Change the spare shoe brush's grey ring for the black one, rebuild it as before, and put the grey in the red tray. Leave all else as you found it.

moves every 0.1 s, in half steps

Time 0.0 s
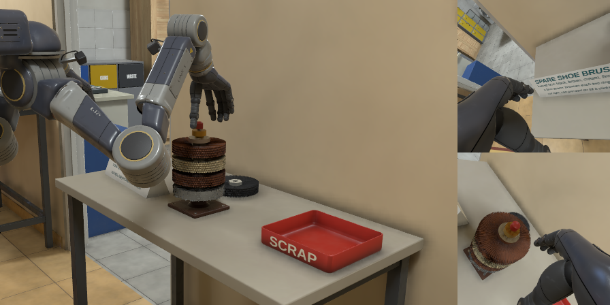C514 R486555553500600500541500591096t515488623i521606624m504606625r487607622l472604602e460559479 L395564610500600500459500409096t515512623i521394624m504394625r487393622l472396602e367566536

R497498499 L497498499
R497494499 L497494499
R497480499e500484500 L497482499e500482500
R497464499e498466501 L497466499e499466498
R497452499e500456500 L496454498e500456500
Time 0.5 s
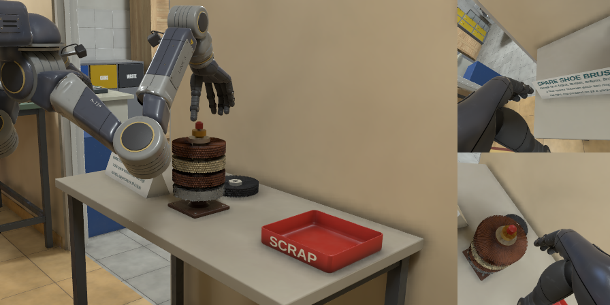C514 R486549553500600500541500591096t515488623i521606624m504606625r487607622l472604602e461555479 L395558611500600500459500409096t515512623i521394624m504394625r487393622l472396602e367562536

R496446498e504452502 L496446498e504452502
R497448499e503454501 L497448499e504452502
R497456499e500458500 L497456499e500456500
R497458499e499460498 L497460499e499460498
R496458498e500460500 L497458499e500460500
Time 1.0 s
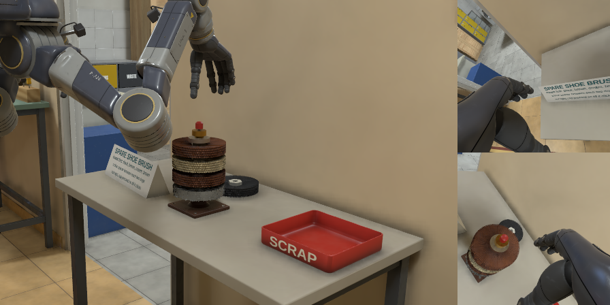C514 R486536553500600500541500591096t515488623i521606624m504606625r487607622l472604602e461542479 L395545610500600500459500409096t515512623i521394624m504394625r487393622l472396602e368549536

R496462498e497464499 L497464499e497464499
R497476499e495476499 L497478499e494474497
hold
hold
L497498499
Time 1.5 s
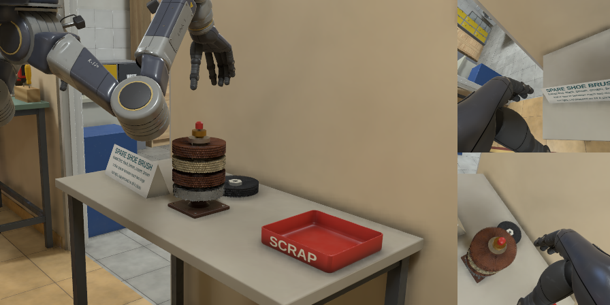C514 R486533553500600500541500591096t515488623i521606624m504606625r487607622l472604602e460537479 L395542610500600500459500409096t515512623i521394624m504394625r487393622l472396602e367544535

hold
hold
hold
L498496501501500497500
L499492505
L502488511501500495500e505502516
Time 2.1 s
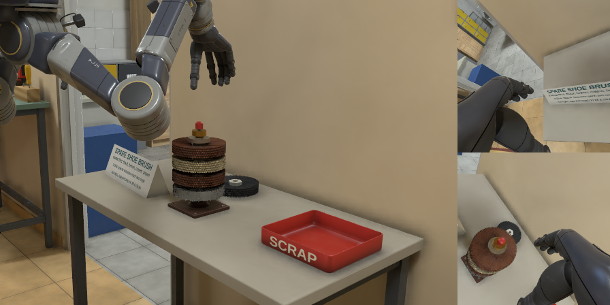C514 R486532553500600500541500591096t515488623i521606624m504606625r487607622l472604602e460537479 L396540611501600500459501409096t515512623i521394624m504394625r487393622l472396602e367544536

L503484517502500492500e505504525
L503480521504500491500e505504529
L503476526505500488500e506504531
L504472530505500485500e507504540
L504466535507500484500e506504547
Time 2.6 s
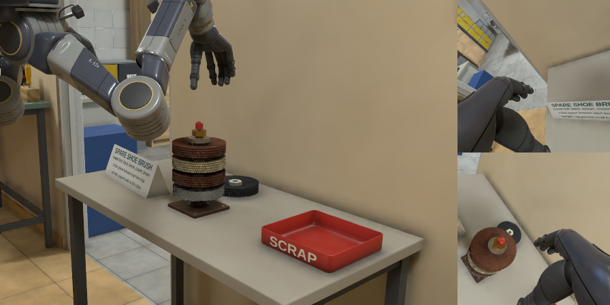C514 R486532553500600500541500591096t515488623i521606624m504606625r487607622l472604602e460537479 L398534619512599504459509409096t515512623i521394624m504394625r487393622l472396602e369545545

L503462537509500483500e503504554
L501458541509500483500e502504556
L498456545511502482500e499504563
L496454546511504482500e496504569
L493452543512504484500e492506574
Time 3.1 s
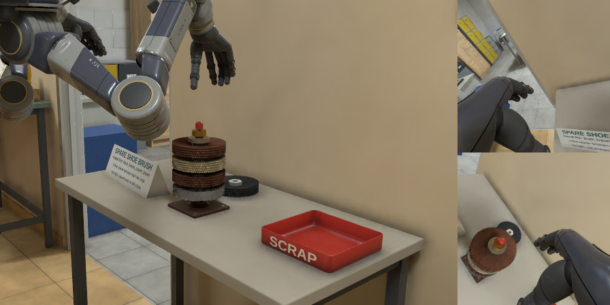C514 R486532553500600500541500591096t515488623i521606624m504606625r487607622l472604602e460537479 L399522631527595513460524411096t515512623i521394624m504394625r487393622l472396602e369545561

L490452543514504485500e486506575
L488454544515506487500e479506579
L485456541514508488500e471506581
L481460539513508490500e465506583
L477466536512508493500e457506582
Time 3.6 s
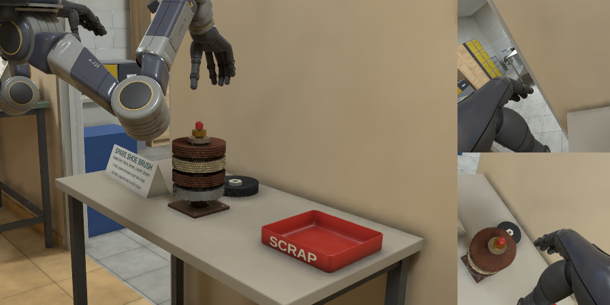C514 R486532553500600500541500591096t515488623i521606624m504606625r487607622l472604602e460537479 L397511642537590523458538418096t515512623i521394624m504394625r487393622l472396602e363547583

L475472533511510496500e449506580
L473480529511512498500e441506578
L469488527508512502500e435504575
L466498522506512506500e427504570
L463506519504512507500e420504562
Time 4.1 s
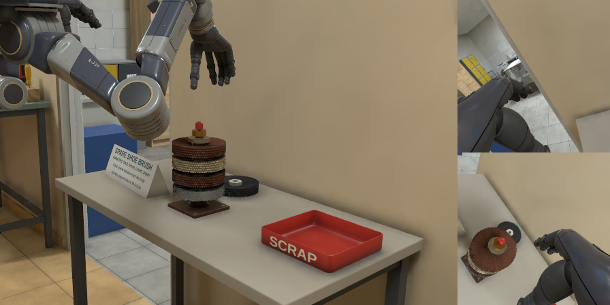C514 R486532553500600500541500591096t515488623i521606624m504606625r487607622l472604602e460537479 L389507651538589526448544427096t515512623i521394624m504394625r487393622l472396602e346548604

L458512519502512508500e415504556
L451516519501510509500e409502550
L446520519502506511500e405502543
L442520520503504512500e404498537
L437518518503504512500e403494528
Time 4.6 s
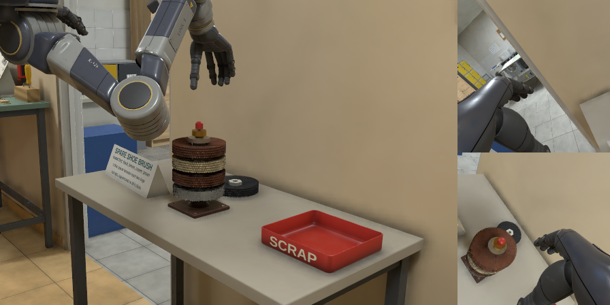C514 R486532553500600500541500591096t515488623i521606624m504606625r487607622l472604602e460537479 L375513657530592526439539431096t515512623i521394624m504394625r487393622l472396602e320548617

L432520518503502512500e403492519
L431524517502500515500e401492513
L429526513502500515500e404490505
L430528510499498514500e406492497
L431532505496498514500e409490490
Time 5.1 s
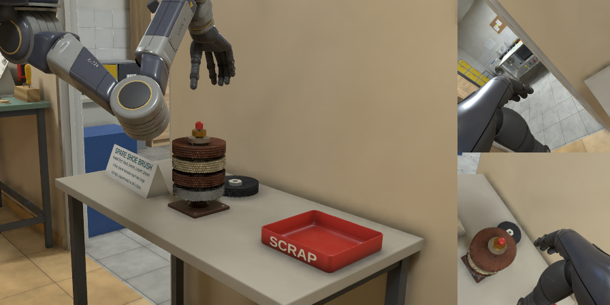C514 R486532553500600500541500591096t515488623i521606624m504606625r487607622l472604602e460537479 L356521661516595526434531431096t515512623i521394624m504394625r487393622l472396602e294546620

L432536502494498513500e412492484
L433538499493498511500e415492477
L434540494490498510500e422492473
L438538489489498509500e429492469
L442538487489496509500e435490468
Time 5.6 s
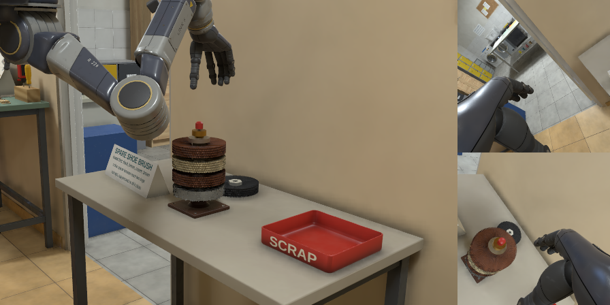C514 R486532553500600500541500591096t515488623i521606624m504606625r487607622l472604602e460537479 L338532659506598518433518428096t515512623i521394624m504394625r487393622l472396602e271544613

L444536486488496507500e442490467
L450534485487496505500e449492467
L454532485489496504500e456492468
L458530483489498504500e460494467
L462526483490498503500e464494470
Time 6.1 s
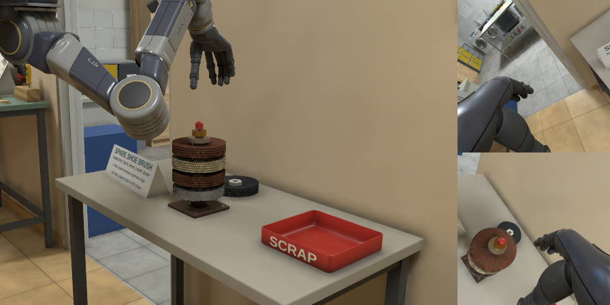C514 R486532553500600500541500591096t515488623i521606624m504606625r487607622l472604602e460537479 L326540655501600508435507425096t515512623i521394624m504394625r487393622l472396602e257542603

L468522484489496502500e471494473
L473518485491496501500e478494478
L479514487494498501500e483496482
L484512488496500500500e488498486
L489508493496498500500e491496492
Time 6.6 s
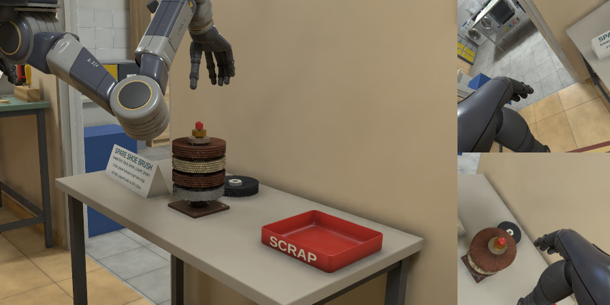C514 R486532553500600500541500591096t515488623i521606624m504606625r487607622l472604602e460537479 L319546652500600501437501423096t515512623i521394624m504394625r487393622l472396602e251541597

L493504495
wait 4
L499498498
L498498497
hold
hold
hold
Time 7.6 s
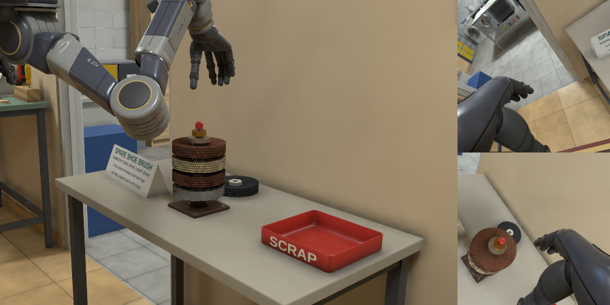C514 R486532553500600500541500591096t515488623i521606624m504606625r487607622l472604602e460537479 L319546651500600500437500422096t515512623i521394624m504394625r487393622l472396602e250541596

B501497497
B502488488
B504475476
L509496495 B507463465
B508453456
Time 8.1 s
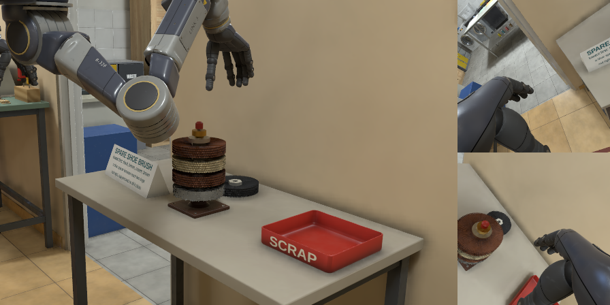C514 R500532538500600500549500587096t515488623i521606624m504606625r487607622l472604602e467537469 L341546650501600500431500428096t515512623i521394624m504394625r487393622l472396602e265541600

B509446449
B509441444
B509438441
B509438441
B509441443
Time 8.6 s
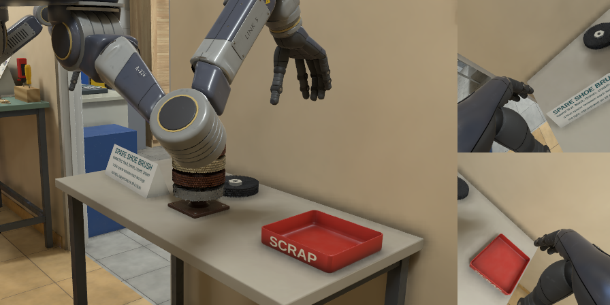C514 R530532498500600500565500576096t515488623i521606624m504606625r487607622l472604602e485537433 L397546638500600500418500443096t515512623i521394624m504394625r487393622l472396602e316541604

B508447448
B507454455
B506463465
B505474475
B503487487
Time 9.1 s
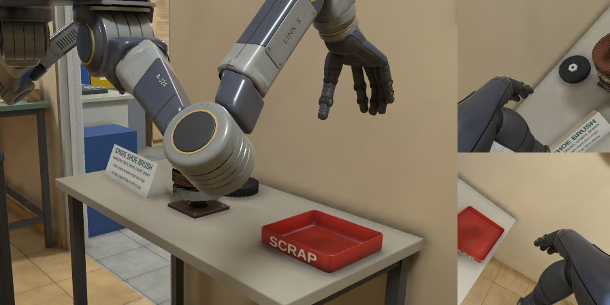C514 R549533459499600500576500565096t515488623i521606624m504606625r487607622l472604602e493537405 L439545620500600500410500457096t515512623i521394624m504394625r487393622l472396602e352541600

hold
R492496507
hold
hold
hold
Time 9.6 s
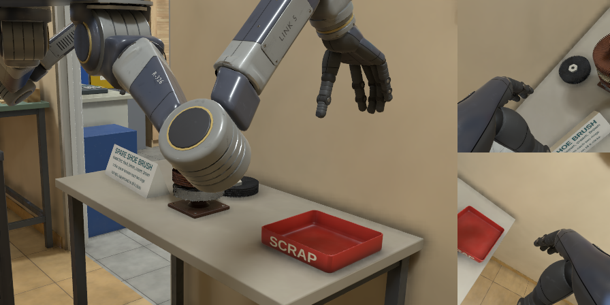C514 R548532461500600500576500565096t515488623i521606624m504606625r487607622l472604602e493537404 L439546621500600500410500457096t515512623i521394624m504394625r487393622l472396602e354541600

hold
hold
hold
hold
hold
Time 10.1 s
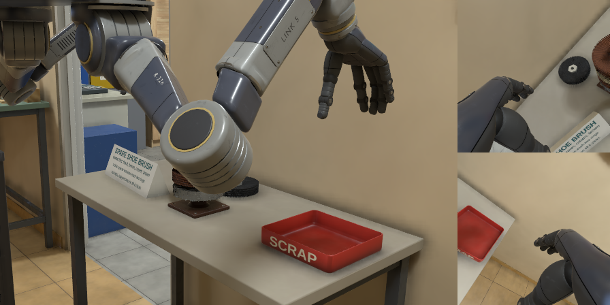C514 R548532460500600500576500565096t515488623i521606624m504606625r487607622l472604602e493537404 L439546620500600500410500457096t515512623i521394624m504394625r487393622l472396602e354541600

Li501500500r500508501l500501501
Li502500500m501500500r500538496l502520507
Li502500500m502500500r502563471l505552498
Lr502553450l507562471
Lr502526452l505541452
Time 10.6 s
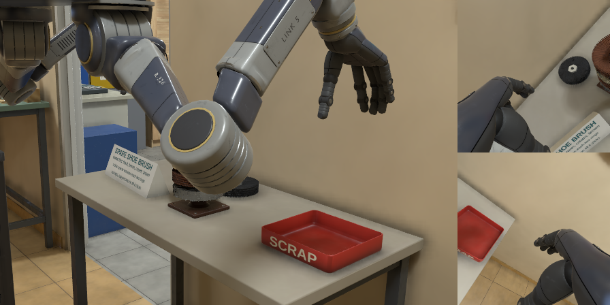C514 R548532460500600500576500565096t515488623i521606624m504606625r487607622l472604602e493537404 L439546620500600500410500457096t515512623i523394624m506394625r489459583l478458588e354541600

Lr501504473
Ll500499483
hold
Rm500499500 Lr500500499l501500498
Ri498500500m500485500r500492501l500499501
Ri496500500m500453485r500462496l502480507 Ll500500499
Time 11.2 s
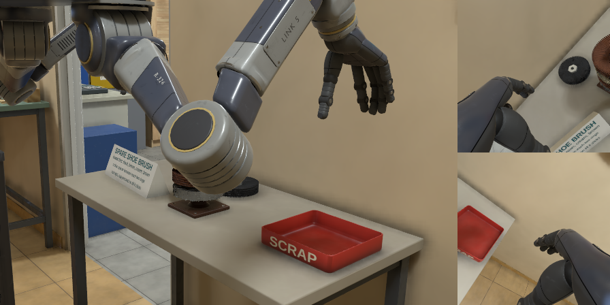C514 R548532460500600500576500565096t515488623i521606624m504602625r488605622l472604602e493537404 L439546620500600500410500457096t515512623i523394624m506394625r490460566l479461560e354541600

Ri495500500m501445465r502437471l505448498
Rm502459453r502447450l507438471
Ri498500500m502483465r502475452l505459452
Rr501496473l502487464
Rm501499495l500500483
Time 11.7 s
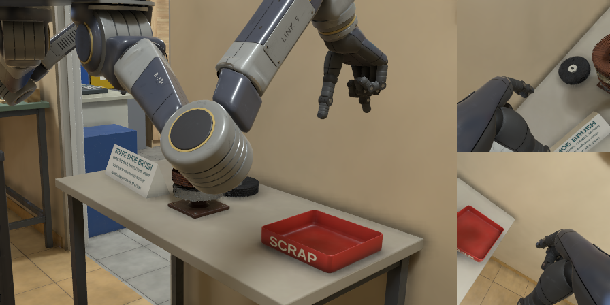C514 R548532460500600500576500565072t515488623i516605624m506544576r490540569l479538565e493537404 L439546620500600500410500457096t515512623i523394624m506394625r490460566l478461560e354541600

hold
R493502511m500500499r500500499l500501497 L507500489t500492501i501511501m500508500
R484506532500496500500l501501499 L525504472500504500500t500488501i501515501m500512500
R472512555500494500500l501501499 L545506451500506500500t500488501i500513500m500512500
R464516574500492500500 L561508437500506500500t500488500i500511500m500512500
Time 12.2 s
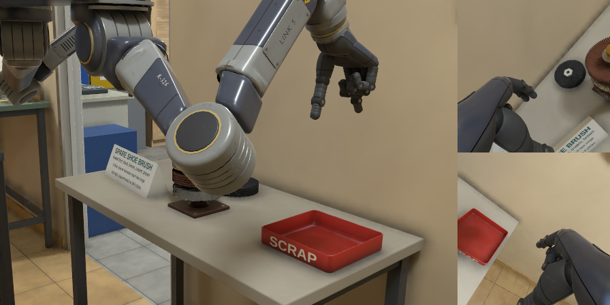C514 R545534467500600500575500566072t515488623i515606624m506544574r490540566l479539560e495538406 L445547615500600500409500459079t515501624i524409625m506405625r490460566l478461560e358541602

R458520584502490499500e525508523 L567510429500508500500t500487500i500512500m500512500e556490525
R458520587502490499500e527504526 L571510427500508500500t500488500i500512500m500512500e562488527
R457518585500490500500e535502533 L570508425500508500500t500488500i500505500m500512500e571488524
R458518587500490500500e539500540 L568508426499508498500t500496500i500505500m500505500e577490518
R456520588500490500500e541498543 L569510428499508498500t500497500m500505500e580490514
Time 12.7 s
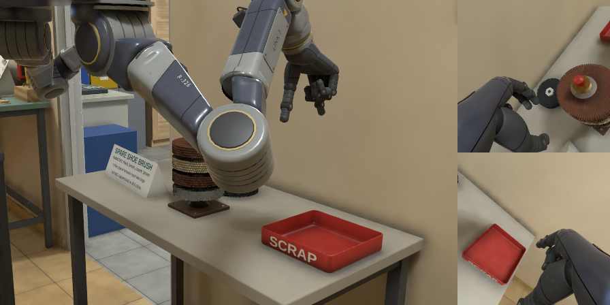C514 R534539491500600500568500573072t515488623i515606624m506544574r490540566l479539560e503539415 L464549595500600500406500466047t515484624i524422625m506422625r490460566l478461560e376538609

R456520588500490500500e542496545 L569510428499508498500t500502500i500501500m501500500
R458518587502490499500 L560508436500508500500t501489498i499505499m500507498r500500499l501500499
R458518587502490499500 L546504448502506499500t500497500i500501500m500501500r500499500l501500500
R457518585500490500500 L528502468t500490499i500506499m500505499r500500499l500500499
R457518585500490500500 L508500486t499503501i500498501m500498501r500500501l500500501
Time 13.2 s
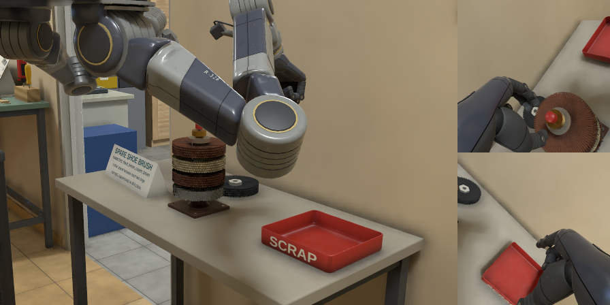C514 R523545515500600499561500579072t515488623i515606624m506544574r490540566l479539560e515538430 L479552580500600501404500471037t515479624i524427625m506426625r490460566l479461559e395536610

R461516576502492499500e530488564 Li500498500
R468512560502494499500
R482506536 Lt500502500
R492502514 Ll500500499
Lr500500499
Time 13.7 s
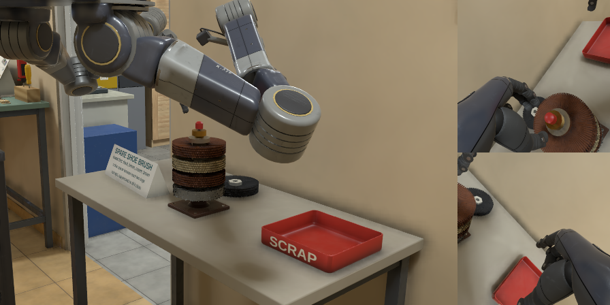C514 R516548529500600500557500582072t515488623i515606624m506544574r490540566l479539560e520536442 L479552580500600500404500471041t515482624i524425625m506425625r490460567l479461560e395536610

hold
R498498497500498500500 L499500498
hold
hold
L501512497t500495500i500504500m500505500
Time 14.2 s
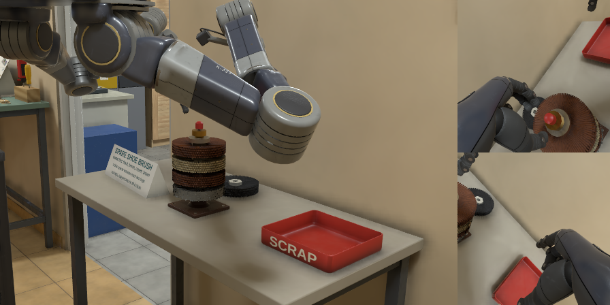C514 R516548529500600500557500582072t515488623i515606624m506544574r490540566l479539560e520536442 L479552580500600500404500471041t515482624i524425625m506425625r490460566l478461559e395536610

L503524494
L503532494t500495500i500504500m500505500
L501534495t500496500i500504500m500505500
L499532498t500496500i500504500m500505500
L497526499t500496500i500504500m500505500
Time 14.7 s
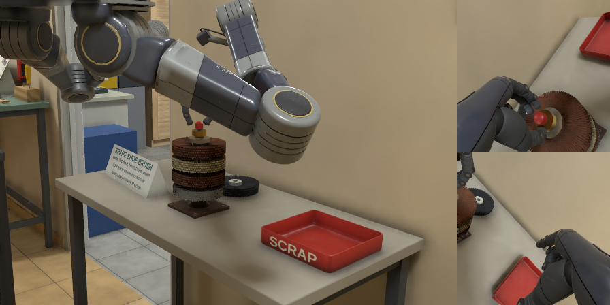C514 R516548529500600500557500582072t515488623i515606624m506544574r490540566l479539560e520536442 L481560579500600500404500471027t515475624i524431625m506433625r490460566l478461559e394541608

L497516499t500496500i500504500m500505500
Lt500495500i500504500m500505500
Lt500495500i500504500m500505500
Lt500496500i500504500m500505500
Lt500495500i500499500m500505500
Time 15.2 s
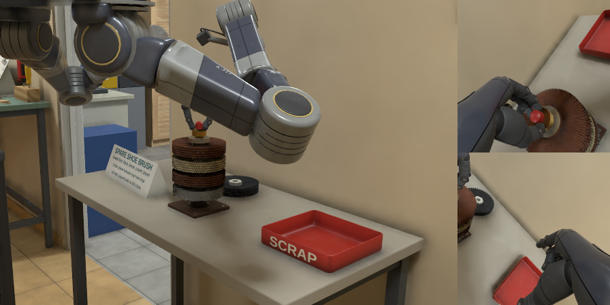C514 R516548529500600500557500582072t515488623i515606624m506544574r490540566l479539560e520536442 L481562579500600500404500471015t515468625i524436625m506440626r490460566l478461559e393543607

Lt500495500i500499500m500503500
Lt500495498i500503499m500503498
Lt501485495i499509498m500508496r500500498l501499498
Lt502483493i499510497m500509495r500500497
Lt502481493i498510497m499510495r500500497l501499497
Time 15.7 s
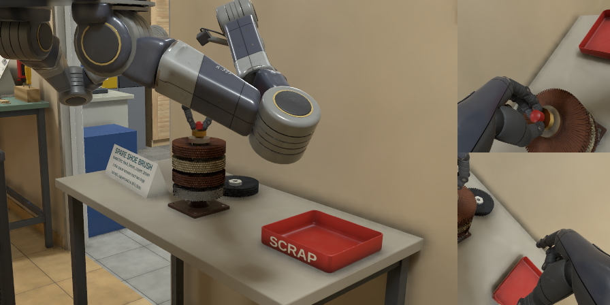C514 R516548529500600500557500582072t515488623i515606624m506544574r490540566l479539560e520536442 L480562579500600500404500471010t515465624i524438625m507442625r490460564l479460557e393543607

Lt502480492i498510497m499511495r500500497
Lt502480492r500500497l500500498
Lr500500497l500500498
Lr500500497l500500498
hold
Lt502480492i498511496r500499497l500499498
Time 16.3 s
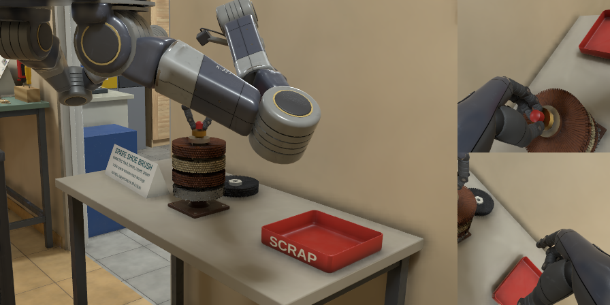C514 R516548529500600500557500582072t515488623i515606624m506544574r490540566l479539560e520536442 L480562579500600500404500471009t515465624i524438625m506443625r490460559l479460554e393543607

L499492498e501490506
L499488498t502479491l500499498
L499484498t502477491i498512496m499512494r500499499
R497498499 L497482499t503474489i498513496m499513493l500499499
L497486499t503473488i498514495r499499499
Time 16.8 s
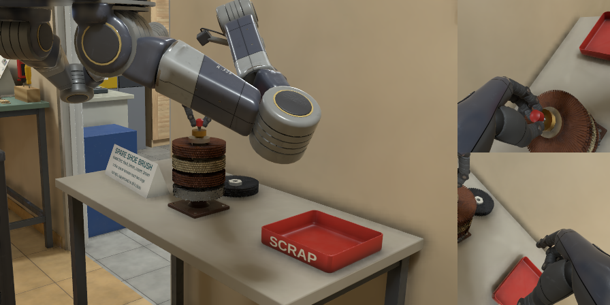C514 R516548529500600500557500582072t515488623i515606624m506544574r490540566l479539560e520536442 L480560579500600500404500471009t515465624i524438625m505443625r490459557l478458551e393541608

Lt503473488i497514495m500513493r499499499
L500504500r499498499
L497508499
L497508499
L497510499t502477490i498514495m501512494
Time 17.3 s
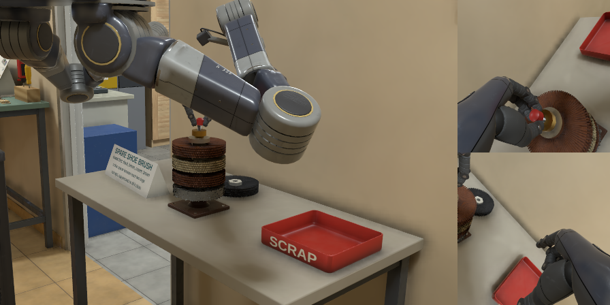C514 R516548529500600500557500582072t515488623i515606624m506544574r490540566l479539560e520536442 L481560579500600500404501471008t516464623i523438625m505443625r489457556l478458551e393541608

Lt502474488i498515494m501513493
hold
hold
hold
Lt501480492i497511496m499510495
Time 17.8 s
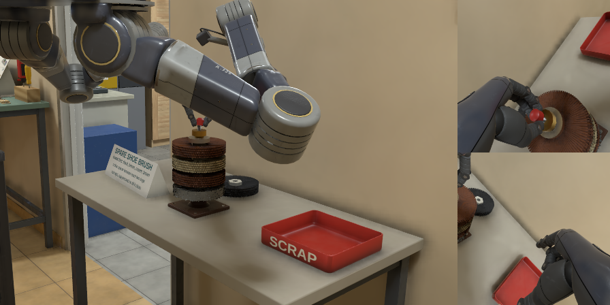C514 R516548529500600500557500583072t515488623i515606624m506544574r490540566l479539560e520536442 L481560579501600501404501471009t516464623i525438625m507443625r489457556l478458551e393541608

L496506498t500493498i499504499m499504499
Lt500501500i500499500m500499500
L496508498t500502500i500498500m500498500
L496504498t500503500i500497500m501497499
L497496499t500502500
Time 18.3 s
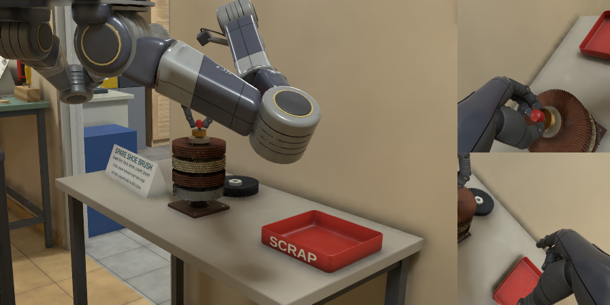C514 R516548529500600500557500582072t515488623i515606624m506544574r490540566l479539560e520536442 L480561579500600500404500471015t515468624i525435625m507439625r489457556l478458551e393541608

hold
L498496497t500502500i500501500m500497500r500501502l500501501
Lm499497500l500500503
Li499501500r500502506l500501504
Lt500498501i499503501m499504501r500502509l501503507
